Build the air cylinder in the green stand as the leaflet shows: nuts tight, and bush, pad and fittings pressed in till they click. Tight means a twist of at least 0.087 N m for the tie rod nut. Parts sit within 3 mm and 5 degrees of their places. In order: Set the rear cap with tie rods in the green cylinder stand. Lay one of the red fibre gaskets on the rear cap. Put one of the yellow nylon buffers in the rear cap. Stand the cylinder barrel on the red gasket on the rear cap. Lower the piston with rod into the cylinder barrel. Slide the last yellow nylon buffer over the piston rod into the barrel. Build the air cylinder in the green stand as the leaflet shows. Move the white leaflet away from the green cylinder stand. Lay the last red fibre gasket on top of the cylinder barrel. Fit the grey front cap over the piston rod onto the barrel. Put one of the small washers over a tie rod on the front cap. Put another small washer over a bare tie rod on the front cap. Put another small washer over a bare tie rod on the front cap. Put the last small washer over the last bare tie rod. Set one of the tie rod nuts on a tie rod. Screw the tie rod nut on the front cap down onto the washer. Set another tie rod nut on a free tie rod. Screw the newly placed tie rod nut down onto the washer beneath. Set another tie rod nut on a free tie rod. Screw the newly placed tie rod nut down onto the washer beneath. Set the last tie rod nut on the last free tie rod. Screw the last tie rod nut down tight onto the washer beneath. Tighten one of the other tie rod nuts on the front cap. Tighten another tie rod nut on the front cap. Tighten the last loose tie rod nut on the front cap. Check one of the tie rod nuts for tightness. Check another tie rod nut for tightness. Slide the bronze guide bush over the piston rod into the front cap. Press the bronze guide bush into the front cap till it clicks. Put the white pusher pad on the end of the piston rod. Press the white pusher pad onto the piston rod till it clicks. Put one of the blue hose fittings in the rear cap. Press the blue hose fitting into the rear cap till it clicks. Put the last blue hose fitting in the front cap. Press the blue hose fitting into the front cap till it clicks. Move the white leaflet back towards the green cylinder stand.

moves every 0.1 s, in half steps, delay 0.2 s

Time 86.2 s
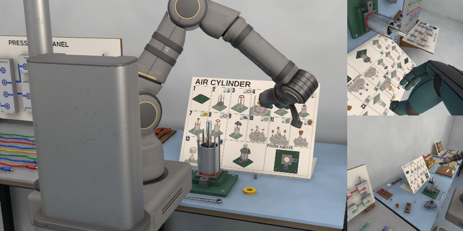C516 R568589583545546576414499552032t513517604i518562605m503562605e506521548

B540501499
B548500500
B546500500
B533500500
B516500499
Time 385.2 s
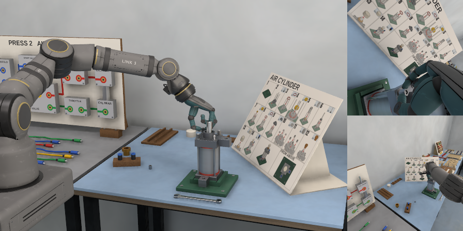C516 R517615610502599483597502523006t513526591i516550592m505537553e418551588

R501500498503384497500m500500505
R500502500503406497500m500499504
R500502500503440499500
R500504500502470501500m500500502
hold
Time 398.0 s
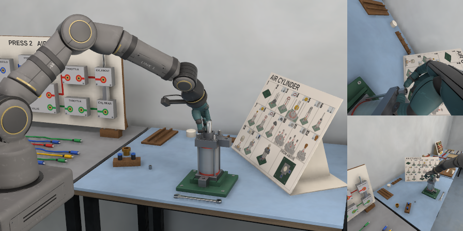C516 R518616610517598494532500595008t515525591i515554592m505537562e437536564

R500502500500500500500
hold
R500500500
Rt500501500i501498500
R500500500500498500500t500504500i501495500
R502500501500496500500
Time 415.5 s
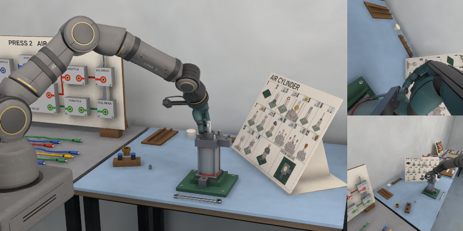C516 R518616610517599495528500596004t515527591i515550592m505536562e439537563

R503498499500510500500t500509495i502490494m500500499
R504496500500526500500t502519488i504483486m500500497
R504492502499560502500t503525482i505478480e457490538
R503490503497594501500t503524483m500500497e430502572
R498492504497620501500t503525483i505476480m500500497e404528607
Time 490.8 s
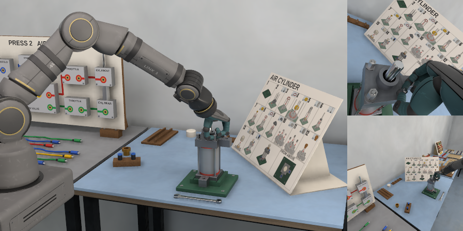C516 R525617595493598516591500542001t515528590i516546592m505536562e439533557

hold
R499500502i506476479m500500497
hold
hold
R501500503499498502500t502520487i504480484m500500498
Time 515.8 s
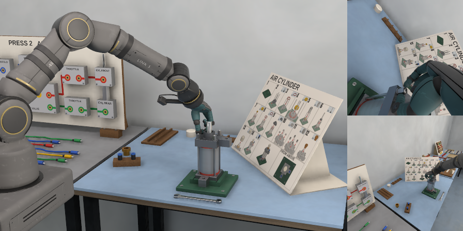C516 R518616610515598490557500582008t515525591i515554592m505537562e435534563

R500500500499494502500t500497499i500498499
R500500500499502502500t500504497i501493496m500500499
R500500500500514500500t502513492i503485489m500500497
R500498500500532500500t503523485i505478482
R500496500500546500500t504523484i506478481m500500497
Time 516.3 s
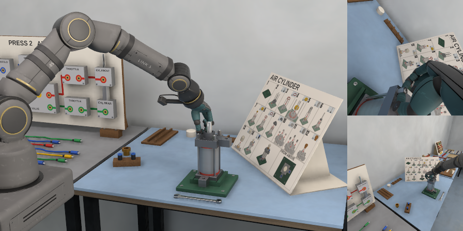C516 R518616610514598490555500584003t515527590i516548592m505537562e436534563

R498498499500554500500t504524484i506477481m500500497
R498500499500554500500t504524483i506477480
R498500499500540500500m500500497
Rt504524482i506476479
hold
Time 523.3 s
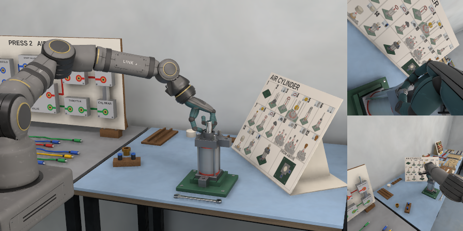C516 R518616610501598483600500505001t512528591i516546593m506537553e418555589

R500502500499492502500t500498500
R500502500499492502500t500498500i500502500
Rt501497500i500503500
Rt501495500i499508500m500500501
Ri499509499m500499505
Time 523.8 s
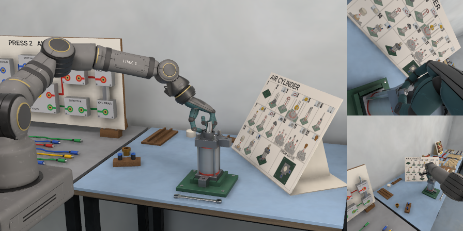C516 R518616610502598483600500509003t512526591i516547593m506537553e418553589

Rt502499499m500499507
R501496498t502502500i500502500m500499506
R500484500i500499500m500500505
R500466500
R500442500t500501500
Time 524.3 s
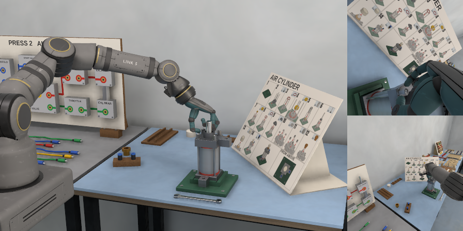C516 R518617610502598482599500511011t514523591i515556591m506536559e418553588

R501424498
R501420498
R500428500
R500452500m500500501
hold
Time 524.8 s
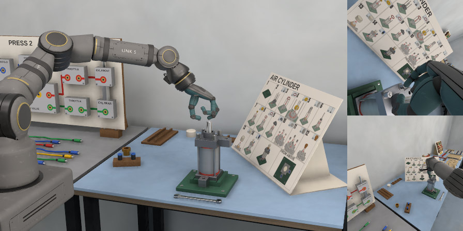C516 R518605610502598483599500511008t514525591i515555592m506536562e418548586

hold
hold
hold
B501497500
B505489500
B511476500
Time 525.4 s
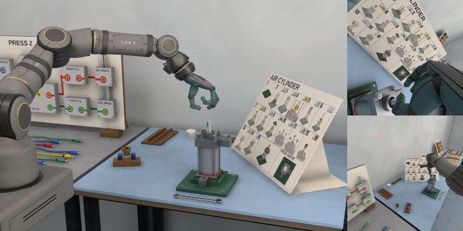C516 R518599610502598482599500511008t514525591i515555592m506536563e418546585

B517463500
B522452501
B525444501
B527439501
B528438500
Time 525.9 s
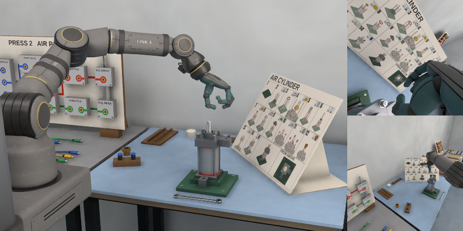C516 R532599611502598482599500511008t514525591i515555592m506536563e432546586

B527440501
B525446501
B521454501
B516464500
B510476500
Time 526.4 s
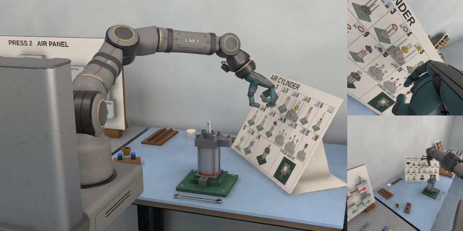C516 R561599613502598482599500511008t514525591i515555592m506536563e464546589

B505489500
hold
hold
hold
hold
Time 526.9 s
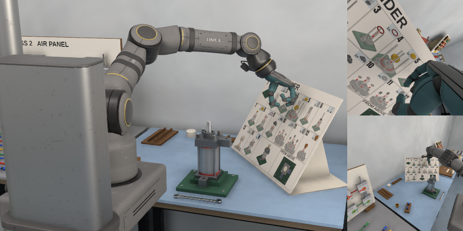C516 R576599614502598482599500511008t514525591i515555592m506536563e476546589

hold
hold
R494490499502490501500
R488480497502478501500
R476474494504462502500
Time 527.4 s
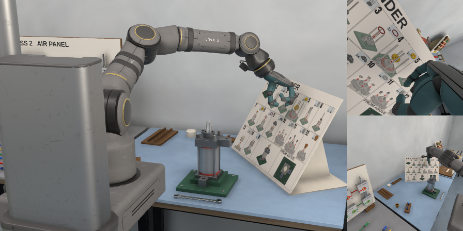C516 R575599614502598482599500511008t514525591i515555592m506536563e476546590

R468478493506450502500
R465484491507442503500
R464488493509440504500
R466490492507440503500
R466492492507442505500
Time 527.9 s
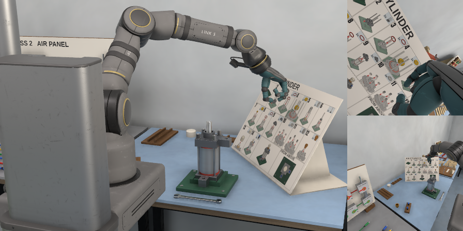C516 R570595613505599487591500542008t514525591i515555592m506536563e472534582

R466492492505442504500
R466494494506442507500
R464496493506438507500
R464498493505436509500
R462498492503432508500
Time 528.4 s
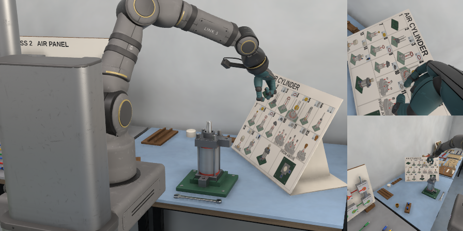C516 R563593612506600494568500574008t514525591i515555592m506536563e476523566

R459498493503430508500e523504486
R459502493502428510500
R459504493502428510500
R459506493502428512500
R460506492500428511500
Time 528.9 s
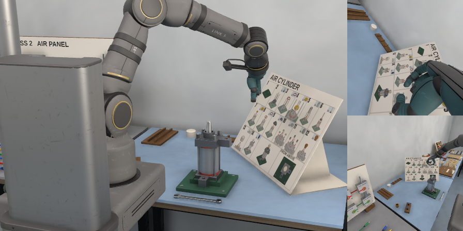C516 R553593610502600499518501598008t514525591i515555592m506536563e480521560

R459508493498428510500
R459510493498428510500
R459512493498430510500
R459514493496430509500
R459516495494430508500
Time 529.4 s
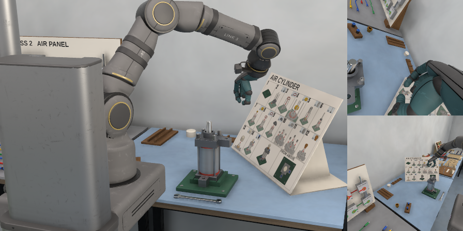C516 R544595609495600498465501594008t514525591i515555592m506536563e487526561

R459520495494428508500
R457524494492428508500
R457530494492430508500
R457540494491430505500
R460550496491434505500e501530538
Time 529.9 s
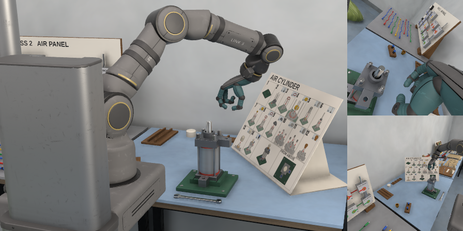C516 R535599607492599490422500563008t514525591i515555592m506536563e493532565

R470558498494450504500
R481558498497470503500
R492540499
hold
R500504500
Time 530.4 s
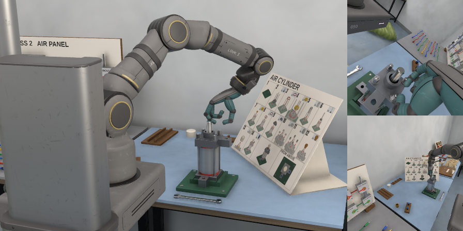C516 R528610606495598483404500529008t514525591i515555592m506536563e494538572

hold
hold
R502500501500514500500
R502502501500528500500
R502504501500542500500
R503504499500546500500
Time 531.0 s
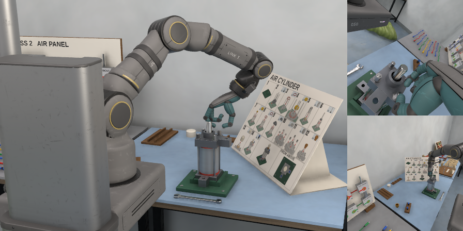C516 R528612606494598483405500531008t514525591i515555592m506536563e494538572

R503504499501548498500
R503504499501548498500
R500504500500548500500
R500504500500548500500
R500504500500548500500
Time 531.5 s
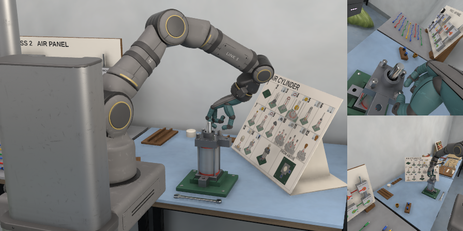C516 R529613606489599486421500562008t514525591i515555592m506536563e493534569

R502506501500544500500
R500514500500532500500
R500522500500518500500
R500518500
hold
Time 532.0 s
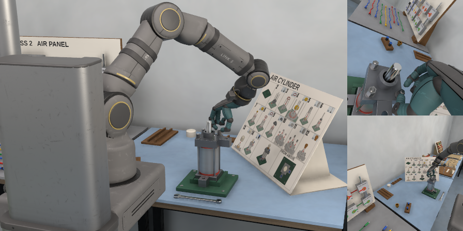C516 R528615606485598490444500583008t514525591i515555592m506536563e490530565

R502502501
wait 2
R500500500500502500500t500502500i500497500
R500500500500504500500t500504500i500495500
R500500500500502500500
Ri500495500
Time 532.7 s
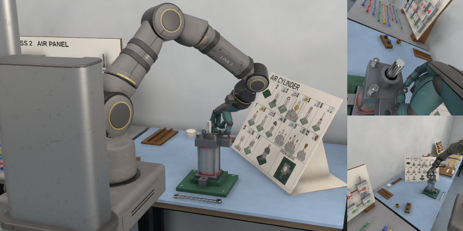C516 R529617606485598490446500584008t514525591i515554592m506536563e491530565

R500500500500504500500t500502500i500495500
R500500500500514500500t500499500i500495500e490494502
R500500500500532500500t501502498i501496498
R501500498500544500500t502513492i503487491m500500498
R503500499500554500500t504523484i505481483m500500497
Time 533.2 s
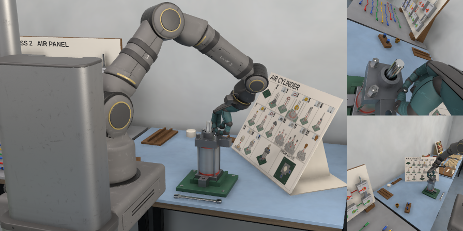C516 R529617606485598491449500586002t514528591i515548592m506536563e490530565

R501498498500554500500t504524483i506479481
R501498498500540500500t504526482i506477480m500500497
Rm500500497
hold
Rt504525481i506476479m500500497
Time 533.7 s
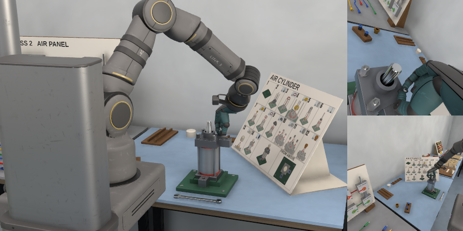C516 R529617606483598497482500598000t515529590i515547592m506536559e485525562

hold
Rt503520487i505480485
R500500500498496499500t501508496i502492496m500500501
R500500500498488499500t500499500i500501500
R500500500500460500500
R497500501500430500500t500498500i499503500
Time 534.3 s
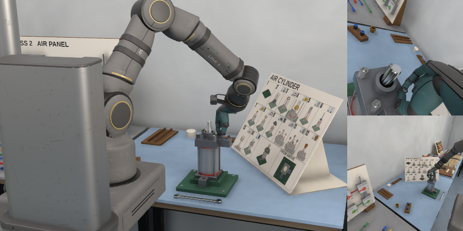C516 R529617606483598497484500599000t515529591i516547593m506536556e485524562

R499500502500400500500t500497500i499503500
R497500503500384500500t500494500i499506499m500500501
R497500501499382502500m500500503
R497500503499394502500t500498499i500503499m500500504
R497500501499428502500t500501500m500500504
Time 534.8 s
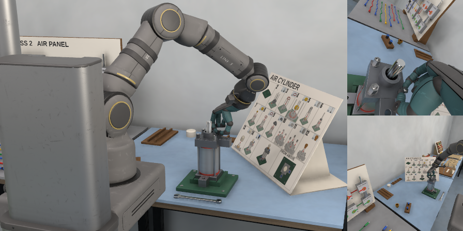C516 R529617606487599489436500577006t515526591i515552593m506536557e491532567

R499500502500464500500t500502500i500499500
hold
hold
hold
R500498500500496500500t500504500i501495500e495502507
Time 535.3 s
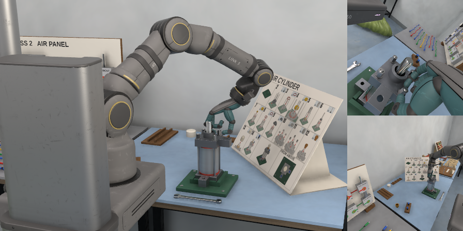C516 R528617606493598484407500537008t515524591i515554592m506536562e495539572

R500498500500494500500
R499498502500492500500i501495500
R499500502500494500500i500495500
R500500500500502500500t500497500i500495500
R500500500500514500500t500502498i500496498
R501498498500534500500t502514492i503488491m500500498
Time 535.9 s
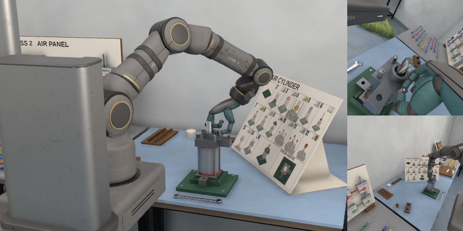C516 R528617606494598484406500534002t515528591i516549592m506536562e495540573

R503498499500552500500t503523484i505481483m500500497
R503498497500568500500t504525483i506479481
R503498497500578500500t504526482i506477480m500500497
R503498499500580500500
R501498498500572500500m500500497
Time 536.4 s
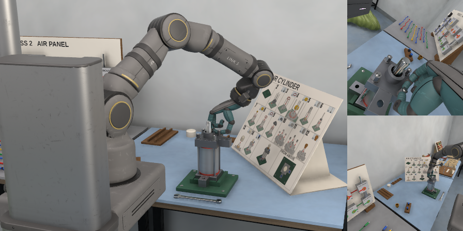C516 R528617606491598485414500552001t515528590i516547592m506536560e494536570

R501500498500548500500i506477479
R501500498500524500500
Rm500500497
hold
hold
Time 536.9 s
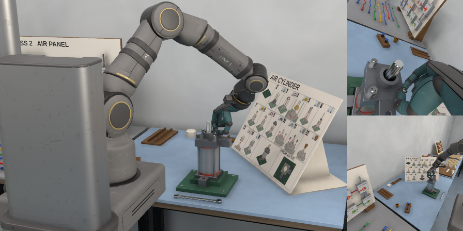C516 R529617606485598491450500587000t515529591i515547592m506536556e490529565

R499500497498530499500
R499500497498558499500i506476478m500501499
R500500496500582500500e456460475
R500500496500586500500
R499500497500582500500
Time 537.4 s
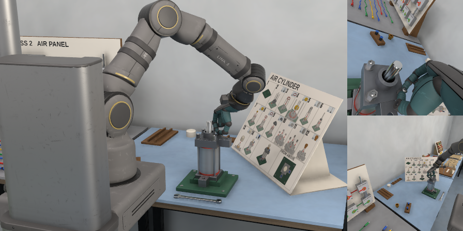C516 R529617606484598493464500593000t515529591i516547592m506537553e488527563

R499500497500572500500
R499500497500548500500
hold
hold
hold
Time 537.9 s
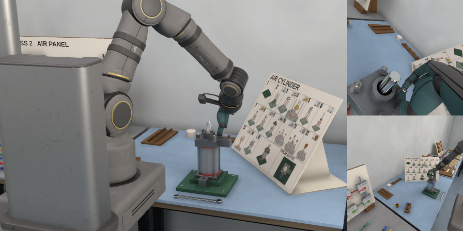C516 R529617606483598503519500598000t515529591i516547592m506537553e479520558

R500500500500496500500t502520486i504480484
R498500499500488500500t500508497i501492496
R498500499500460500500t500499500i500501500
R498500499498430499500t500498500
R499500502498402499500t500497500i500502500
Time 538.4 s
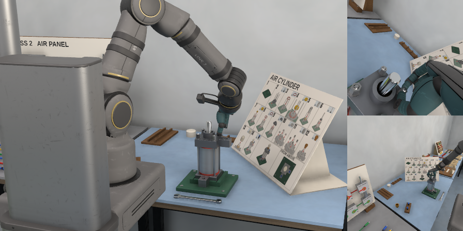C516 R529617606483598504520500598001t515529591i515547592m506537553e479520558

R498500504500388500500t500497500i500502500
R498500504499386502500t500495500i500506499m500500502
R498500504499394502500i499506499m500499505
R499500502499428502500t499499500i499504499
Ri500501500m499500505
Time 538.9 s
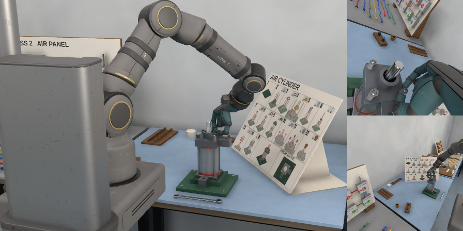C516 R528617606486598491448500585008t515525591i515552592m506537554e489528565

Ri500499500m499500505
hold
Rm500500503
Rt500502500i500497500
R499500502501498498500t500504500i500494500
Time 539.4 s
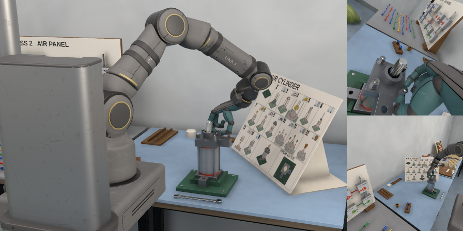C516 R528617606487598487429500570009t514524591i515554592m505536561e493533568

R499500502501494498500i501494500
R499500502500492500500i501494500
Rt501502499i501494499
R500500500500504500500t500497499i500494499
R500500500500516500500t501503497i501495497
R503500499500534500500t502514492i503487490m500500498e485484494
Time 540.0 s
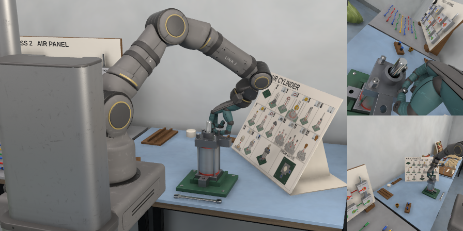C516 R528617606488598487427500568002t514527591i516547592m505537562e493534568

R503498497500550500500t503524485i505480482m500500497
R503498497500568500500t504524484i506478480
R502498496500578500500t504526483i506476479m500500497
R502498496500580500500m500500497
R501498498500572500500i506476478
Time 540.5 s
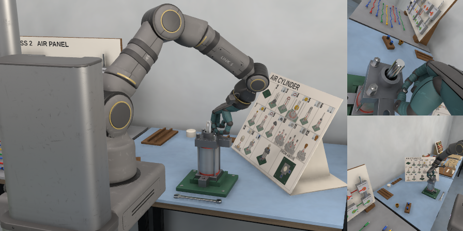C516 R528617607485598491447500585001t515528590i516546592m505537559e490530566

R501500498500548500500t504525481m500500497
R500500500500524500500
hold
Ri506476476m500500498
hold
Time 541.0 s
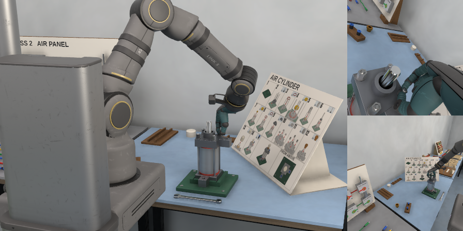C516 R529617606483598498488500599000t515529591i516546593m505537556e484524561

Rt503520487i505480483
R498500499498498499500t501507496i502492495m500500501
R498500499498490499500t500499500i500501500
R498500499498462499500t500498500
R497500501500430500500t500497500i498502500
R499500502500402500500t500497500i499502500
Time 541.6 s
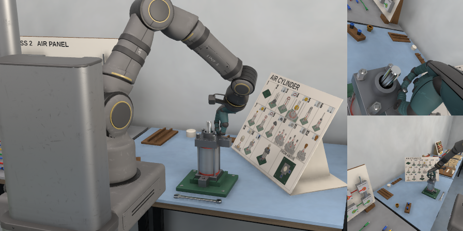C516 R529617606483598497487500599001t515528591i517547593m505537555e484524561

R498500504500388500500t500495500i499507499m500500501
R499500502499386502500m500500504e538562544
R497500503499396502500t500499500i499504499m500500505
R497500501499428502500t500501500m500500505
Rt500502500m500500504
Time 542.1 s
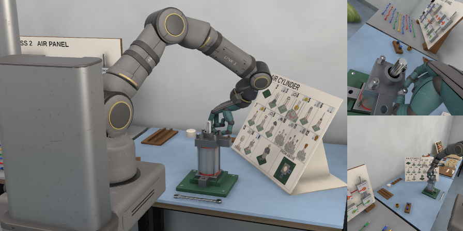C516 R528617606489598487423500564010t515523591i515554592m505537557e492533568

hold
R500500500
Rm500500501
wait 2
R500500500500490500500t500504500i501494500
R500500500500480500500
